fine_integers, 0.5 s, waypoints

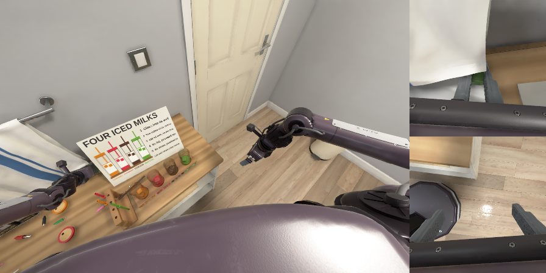R 389 -275 166, 20 16 -97, 64 -77 0, 110. L 532 559 36, 74 17 -65, 23 -97 0, 19. Base. Camera 127 -12 745, 57 -10 -82, -18 -98 0
38859,-27483,16557,-28498,-10372,-3698,11000,53191,55924,3552,-27472,-3177,-12741,1934,0,0,0

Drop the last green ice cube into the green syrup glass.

38737,-27482,16610,-28495,-10370,-3713,11000,46980,52234,9246,-27831,-2570,-12204,1656,-17,20,-1
